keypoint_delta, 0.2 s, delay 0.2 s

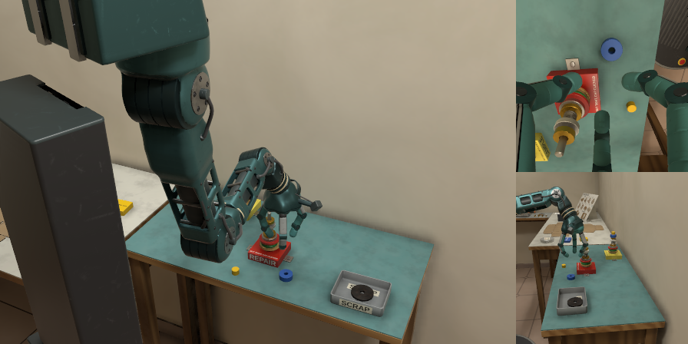R 46 833 1118, 0 100 0, -86 0 -51, 48, tips 0 -32 152, 28 16 152, -28 16 153. Base. Camera 949, -1 50 87, 100 2 0

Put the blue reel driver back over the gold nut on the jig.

R510568474493500520508500486i500500500m500499500 B500500500
